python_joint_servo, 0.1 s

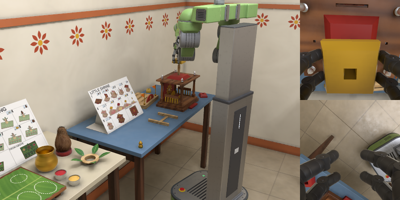R joints 75 -30 90 50 125 142 -97, 182 -565 241, 0 0 -100, -84 54 0, 30, tips 19 -23 147, 18 23 147, -18 23 146, -18 -23 146. L joints -44 49 40 21 54 -140 24, 508 -222 354, 0 0 -100, -26 96 0, 75, tips 19 45 147, 18 -45 147, -18 -45 147, -18 46 147. Torso joints 755. Base. Camera -1039 1594 895, 67 -65 -34, -70 -72 0
right.servo_j([1.303, -0.525, 1.574, 0.868, 2.175, 2.477, -1.695])
right.gripper.move(0.030)
right.move_thumb(0.019, -0.023, 0.147)
right.move_index(0.018, 0.023, 0.147)
right.move_middle(-0.018, 0.023, 0.146)
right.move_ring(-0.018, -0.023, 0.146)
left.servo_j([-0.776, 0.848, 0.691, 0.364, 0.939, -2.440, 0.411])
left.gripper.move(0.075)
left.move_thumb(0.019, 0.045, 0.147)
left.move_index(0.018, -0.045, 0.147)
left.move_middle(-0.018, -0.045, 0.147)
left.move_ring(-0.018, 0.046, 0.147)
torso.move(0.755)
base.move(0.000, 0.000, 0.000)

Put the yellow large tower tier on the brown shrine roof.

left.servo_j([-0.777, 0.812, 0.697, 0.388, 0.931, -2.429, 0.386])
left.gripper.move(0.060)
left.move_thumb(0.019, 0.032, 0.146)
left.move_index(0.018, -0.026, 0.145)
left.move_middle(-0.018, -0.024, 0.144)
left.move_ring(-0.018, 0.024, 0.145)
